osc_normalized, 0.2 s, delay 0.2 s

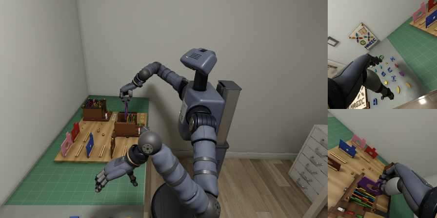R 467 -178 259, 6 -6 -100, 100 0 6, 0, tips 15 41 124, 24 53 125, 6 54 125, -10 42 56, -22 42 51. L 407 454 246, 0 0 -100, -100 0 0, 96, tips 15 12 123, 21 -106 124, 4 -106 125, -13 -107 122, -28 -104 102. Base. Camera 306 902 784, -7 -88 -46, -100 4 7

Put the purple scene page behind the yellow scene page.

[0.001, -0.008, -0.017, 0.000, 0.000, 0.000, 1.00, 0.000, 0.000, 0.000, 0.000, 0.000, 0.000, 0.000, 0.000, 0.000, 0.000, 0.000, 0.000, 0.000, 0.000, 0.000, 0.000, 0.000, 0.000, 0.000, 0.000, 0.000, -1.00, 0.000, 0.000, 0.000, 0.000, 0.000, 0.000, 0.000, 0.000, 0.000, 0.000, 0.000, 0.000, 0.000, 0.000, 0.000, 0.000, 0.000, 0.000]
